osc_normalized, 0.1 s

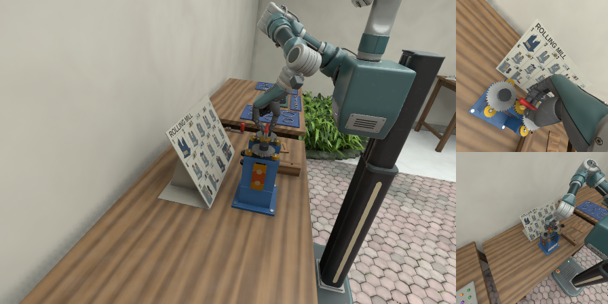R 324 156 1044, -18 -10 -98, 98 0 -18, 7, tips 16 35 124, 24 57 125, 8 57 125, -10 43 56, -22 42 51. Base. Camera 306 910 1362, 15 -86 -49, -97 -22 8

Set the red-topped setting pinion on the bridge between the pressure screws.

[-0.003, 0.002, -0.020, 0.000, 0.000, 0.000, 1.00, 0.000, 0.000, 0.000, 0.000, 0.000, 0.000, 0.000, 0.000, 0.000, 0.000, 0.000, 0.000, 0.000, 0.000, 0.000, 0.000, 0.000, 0.000]
